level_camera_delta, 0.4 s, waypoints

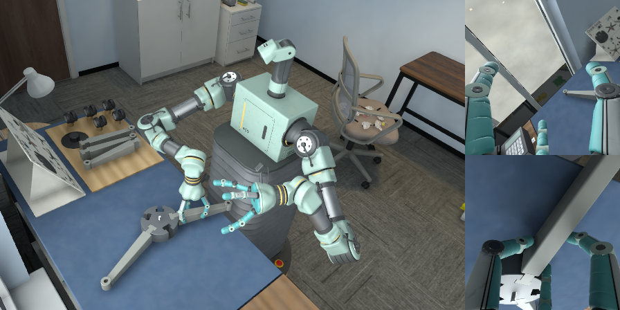R -22 1137 931, 1 99 -15, 45 -14 -88, 65, tips 0 -25 145, 36 30 148, -38 31 147. L 73 806 701, -97 8 -22, -22 4 98, 142, tips 0 82 147, 71 -41 147, -71 -41 147. Base. Camera 1172, 8 66 75, 99 -12 0

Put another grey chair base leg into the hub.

R503491497500500500496t500488501i496488498m503490499 L500500500m500500500 B500500499
